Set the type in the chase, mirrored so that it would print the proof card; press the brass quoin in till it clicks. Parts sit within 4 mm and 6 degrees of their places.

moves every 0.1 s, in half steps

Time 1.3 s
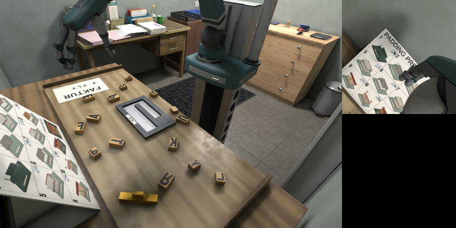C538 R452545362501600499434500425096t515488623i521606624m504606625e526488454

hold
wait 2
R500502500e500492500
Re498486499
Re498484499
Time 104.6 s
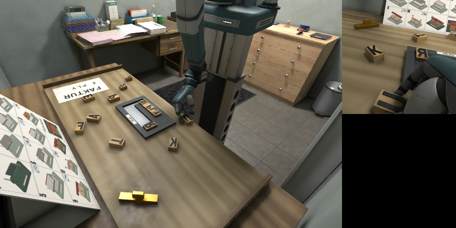C538 R520624403525584452411500455016t515524624i515565625m506545565e512504407

hold
Rt500504499i500497499
R500498500t499500500i500499500
R500496500t500498500i500502500
R500496500t500496500i500504500
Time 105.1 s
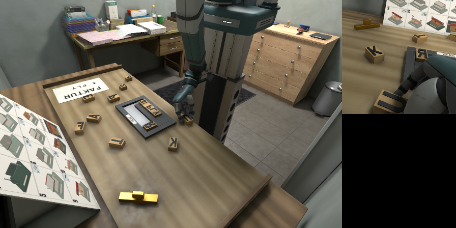C538 R520624403525584452411500454018t514523624i515566625m506545565e512503407

R500494500t500490500i500512500m500500502
R500488500t501482500i500521500m500499505
R500470500501498503500t501486500m500500506
R500452500503492507500m500500506
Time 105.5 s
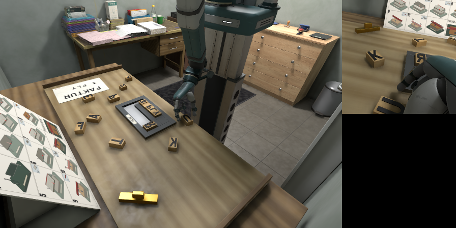C538 R520619403524585453412499453043t515507625i515586626m506544570e512500407

R502448497510478521500i500503500m500499505
R503456495515462535500
R505470493519454542500
R506482495521450544500m500500501
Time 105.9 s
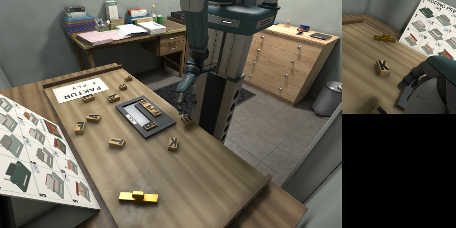C538 R520611403512594469430486430045t515506624i515588626m506543574e514488408

R508490496522448546500
R508494496522448546500
R508498496520448545500
R509502497519446547500
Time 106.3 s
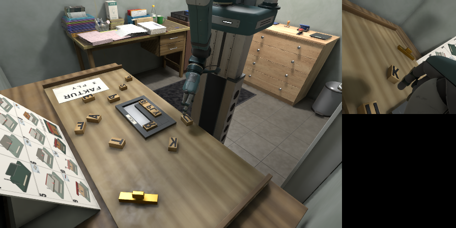C538 R520610403490598483464481409045t515506624i515588626m506543574e518483407

R508504498518446548500
R508508498518448548500
R507512500518448548500
R507514500517450546500
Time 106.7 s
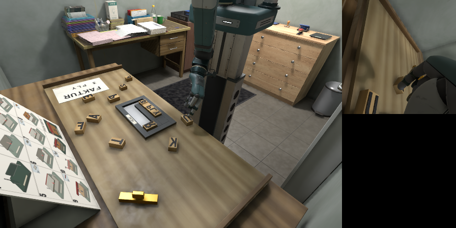C538 R521612403458590486514491401045t515506624i515588626m506543574e523485405

R506512502513460538500
R504510501508470527500
R503506499505484513500
R500502500502496504500
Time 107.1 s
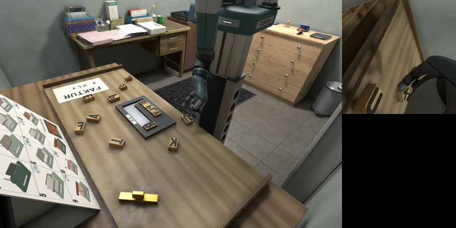C538 R521614402447582482533500406045t515506624i515588626m506543574e525488403

hold
hold
R502518504498496503500t500505500i500496500
R504534505497494508500
R502542504498494506500i500496500
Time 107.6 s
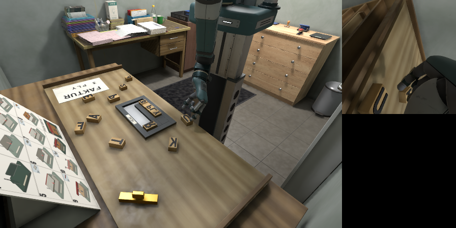C538 R521617403445581479535500406040t515509624i515585626m506543574e525493402

R502538501t500504500i500496500
R500524500t500504500i500496500
Ri500495500
Rt500503500i500495500
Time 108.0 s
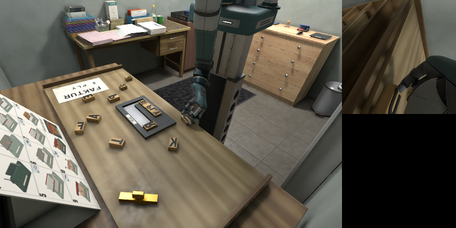C538 R521623403444580479536500407034t515513624i515580626m506543574e525499402

Rt500503500i500495500
Rt500504500i500494500
Rt500501500i500498500
Rt500505499i500495499m500500498
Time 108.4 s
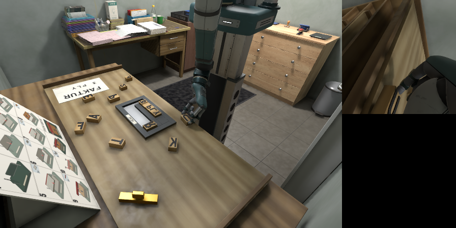C538 R521623403444580479536500407031t515514625i515577626m506543574e525499402

Rt501506499i501494499m500500497
Rt501508499i501492499m500500497
R500500500499502497500m500500497
R498498499502508489500t500507500m500500497
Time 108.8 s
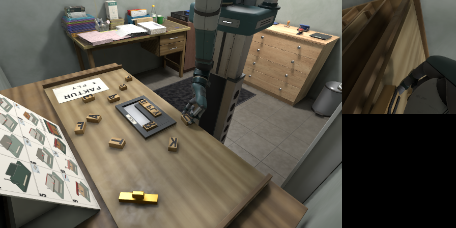C538 R522623403445581480534500406030t516515624i515576625m506543570e525499402

R497498498506518480500m500500497
R497498498508526471500m500500497
R495498497507532468500
R495498497505534467500m500500497
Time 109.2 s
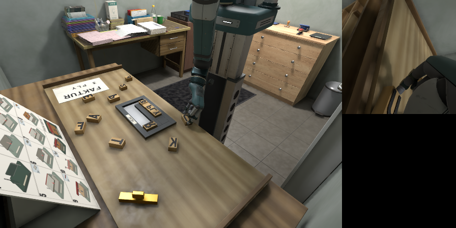C538 R521623403458590492518499402030t515515625i515576625m506544567e524492403

R495498497504536469500
R494498498502538470500
R494498498499540470500m500501499
R496500499496542471500
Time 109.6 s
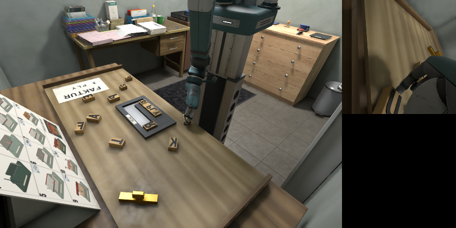C538 R521622403480598502490499401030t515515625i515576625m506544565e521486405

R494500501495542472500
R494500501494540474500
R494500501491540474500
R494502501488542475500
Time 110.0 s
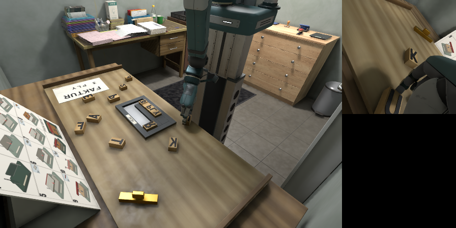C538 R521622403503600498456500410031t515515625i515576625m506544565e518486406

R495502504485542475500
R495502504484540477500
R495498507483536479500
R491468503485526487500
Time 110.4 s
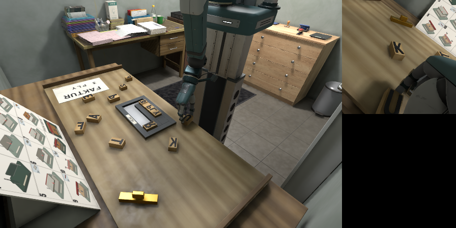C538 R520622403517597484432499426031t515515625i515576625m506544565e515489407

R478440500484516499500
R447446493475512515500
R413466489469514527500
R389486485477516526500
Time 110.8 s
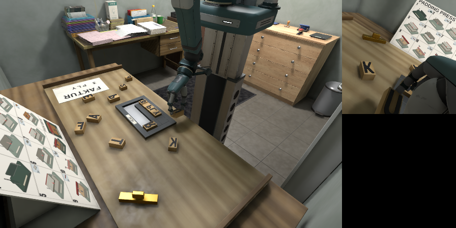C538 R506612400503594466426479436031t515515625i515576625m506544565e508486411

R380498483492518519500
R382504485510516507500
R391506489521512498500
R415504493520508492500
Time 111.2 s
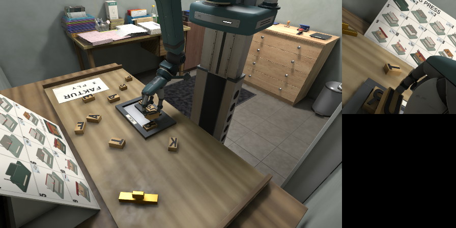C538 R485613397496596471421479442031t515515625i515576625m506544565e497482420

R445502496516506491500
R474500499511502495500
hold
R496500502
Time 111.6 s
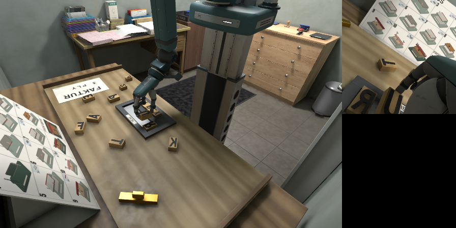C538 R477613397500598479419487442031t515515625i515576625m506544565e495478424

R499500502
R499502502498502499500
R497510501497506498500t502508499i500494499
R493520500496508495500
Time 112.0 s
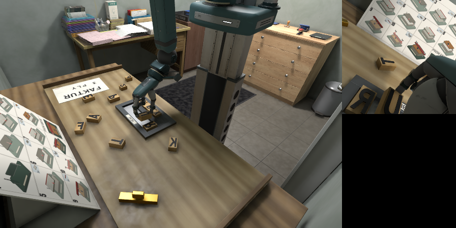C538 R477615397500597477418487445030t516515625i515576625m506544565e494479424

R493524500498506496500
R499520502
R504510505t500506499i501493499
R507504505
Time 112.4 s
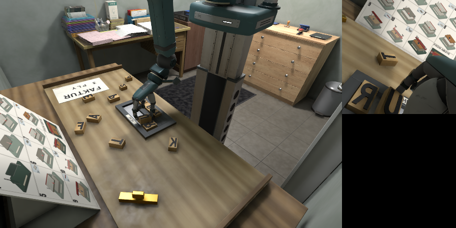C538 R477618398501597477416488446030t517515624i515576625m506544565e493483423

hold
R502502501502500497500
R498504499507500493500
R495506497511500488500
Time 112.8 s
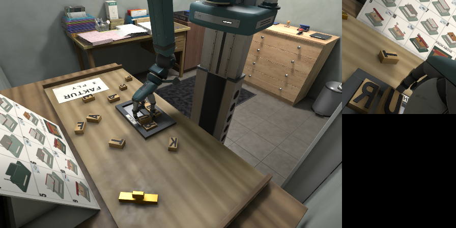C538 R477619397505598480416493446030t516516624i515577625m506544565e494482423

R495508497511500488500
R496508495508500491500t499506499i501492499
R501504491505500493500
R508502488499500497500
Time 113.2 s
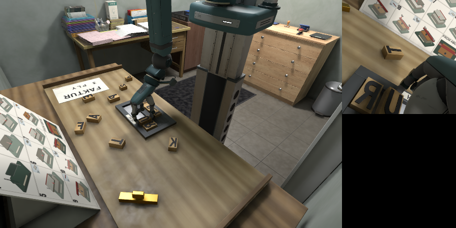C538 R477620396511598485416501446030t516515624i515576625m506544565e494481423

R511502488498500499500
R507502490498500499500
R503504495
hold
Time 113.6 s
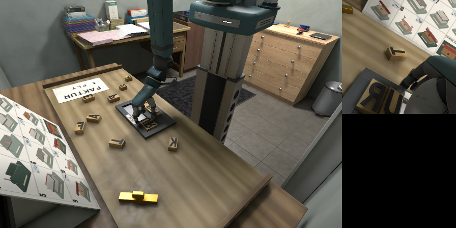C538 R478621394511598484416501446030t515515624i515576625m506544565e495482422

R500502500
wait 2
Rt500505500i500495500
R500498500t500502500i500498500
Rt500499500i500501500
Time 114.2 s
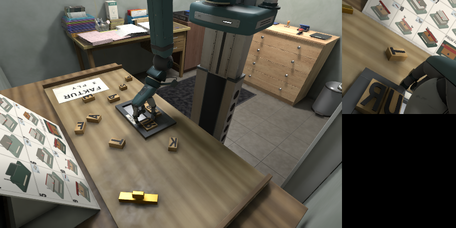C538 R478621394511598484416501446031t515515624i515576625m506544565e495482422

R500496500t500497500i500503500
R500494500t500495500i500505500
R500490500t500495500i500507500m500499504
R498478496499496504500t500497500i500505500m500500506
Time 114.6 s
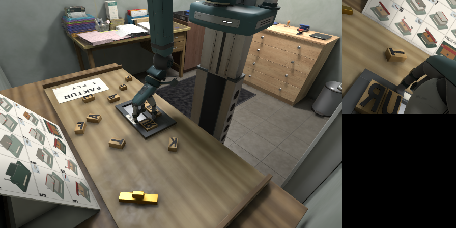C538 R478620394511598484416501446038t515510624i515581625m506544565e495480422

R492466490498492511500t500499500m500500506
R483472476499480523500m500500506
R471482458498468538500
R463492448504462544500
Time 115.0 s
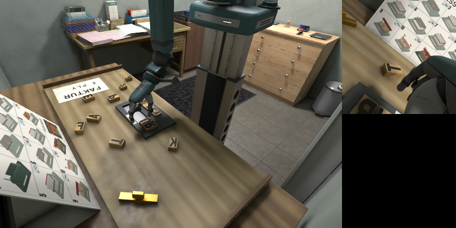C538 R474614389497599483426486434040t515509624i515584625m506544573e497478422

R458494442511460544500
R455498438522458539500
R455502435532458531500
R457506439536460525500
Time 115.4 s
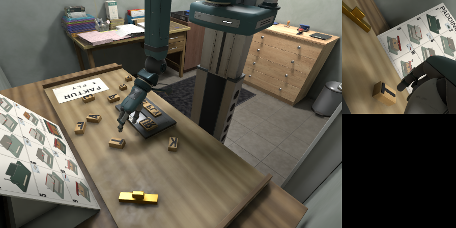C538 R465614378475596491452479415040t515509624i515584625m506544574e498481420

R461508444536464518500
R471508458529472510500
R480506472521482505500
R492502487511490502500
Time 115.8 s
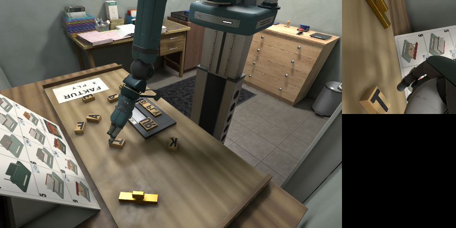C538 R456615368464593507477499403040t515509624i515584625m506544574e499484418

hold
R500498500
hold
R500504500t500505500i500495500
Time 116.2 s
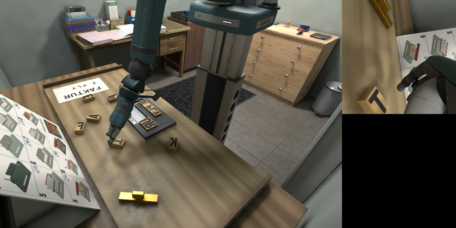C538 R456615367463593508478500402040t515509624i515584625m506544574e499484418

R503520499
R504536498t500505500i500495500
R503542499t500504500i500495500
R501536498t500504500i500495500
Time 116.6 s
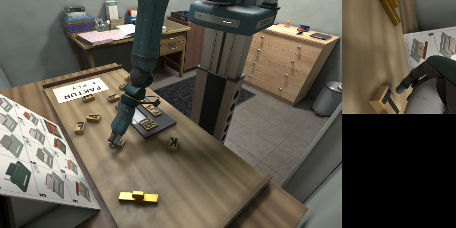C538 R456623367464593508478500402031t515515624i515577625m506544574e498489417

R502522501i500495500
Rt500504500i500495500
Rt500504500i500495500
Ri500495500
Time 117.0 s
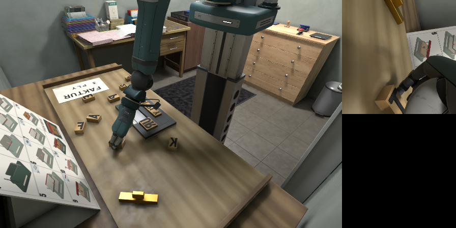C538 R456624367464593508478500402024t515519624i515572625m506544574e498492417

Rt500504500i500495500
Rt500504500i500495500
Rt500504500i500495500
Rt500504500i500495500
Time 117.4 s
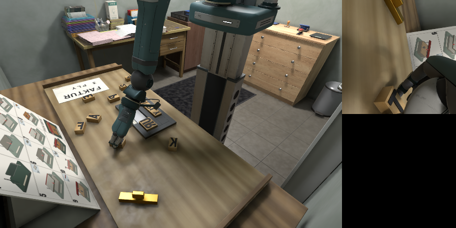C538 R456624367464593508478500402017t515523624i515567626m506544574e498492417

Rt500504500i500497500
Rt500502500i500496499
Rt501505499i501493498m500500497
hold
Rt501508498i501492498m500500497
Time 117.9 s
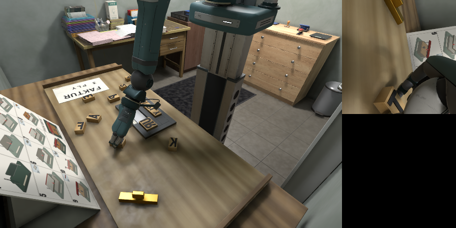C538 R456624367464593508478500402016t515523624i515565625m506544572e498492417

Rm500500497
Rt500508499m500500497
R498500499499502497500t500507499m500500497
R498498499498512489500
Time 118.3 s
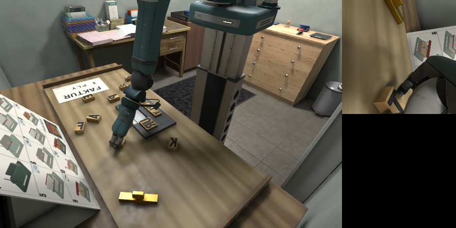C538 R456624367464593508478500402015t515524624i515564625m507544569e498492417

R496498499494522481500m500500497
R496498499491532474500
R493498500489538473500
R493498503486540474500
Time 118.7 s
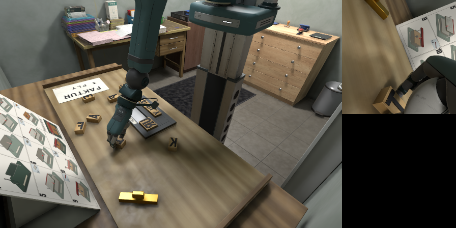C538 R456624367483598508457500410015t515524624i515564625m507544566e497491418

R495500504484542474500
R496500502483542476500
R496500502481540478500
R495500504480540479500
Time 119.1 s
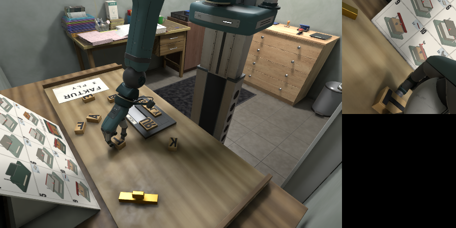C538 R456624367500600499434500425015t515524624i515564625m507544565e496491419

R495500507478540480500
R497502508476540481500
R498502506475540483500
R498502506471538485500
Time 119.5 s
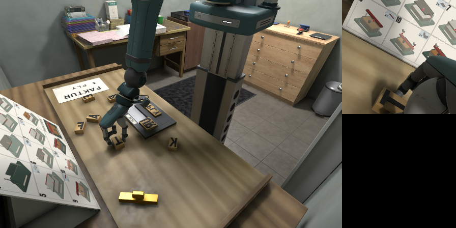C538 R456624367513597478413500451015t515524624i515564625m507544565e494492420

R500502507470536487500
R502504508467534487500
R500504507466534489500
R501504506470528491500
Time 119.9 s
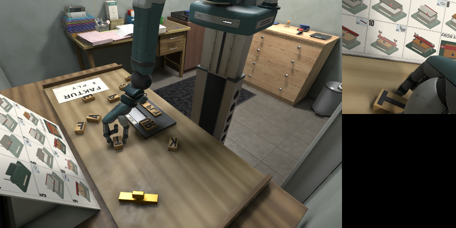C538 R456624368512589455404500473015t515524624i515564625m507544565e493496421

R499504504475520495500
R501502503485512497500
hold
hold
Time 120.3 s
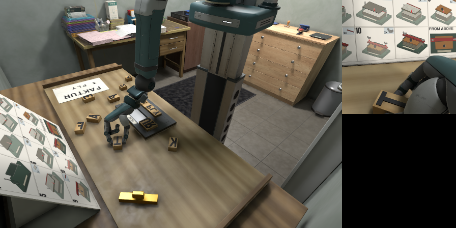C538 R456625368509580441401501486015t515524624i515564625m507544565e493498421

hold
R500498500t500504499i500496499
Rt499500500i500499500
R500498500t500498500i500502500
